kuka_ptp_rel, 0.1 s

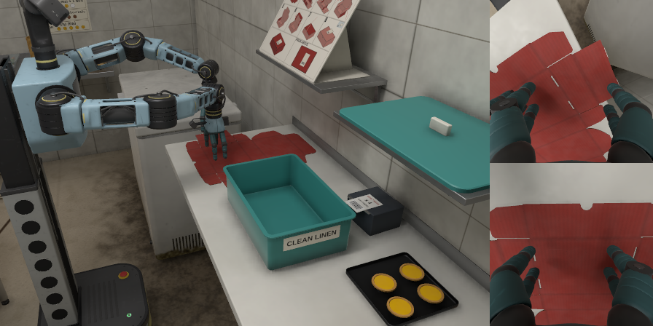R joints 88 14 -97 64 91 -82 -39, 559 -60 906, 0 0 -100, 0 100 0, 102, tips 19 -59 131, 19 59 131, -19 59 131, -19 -59 131. L joints 105 10 -126 57 -58 72 96, 591 109 939, -1 0 -100, 50 86 0, 102, tips 19 59 131, 19 -59 131, -19 -59 131, -19 59 131. Torso joints 697. Base. Camera 209 -1389 1602, 29 83 -48, 94 -34 -1

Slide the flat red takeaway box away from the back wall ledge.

R: GRIP(101.9)
L: PTP_REL {A1 -2.33, A2 -2.75, A3 -0.18, A4 -5.50, A5 0.29, A6 -0.36, A7 4.35}
L: GRIP(102.5)
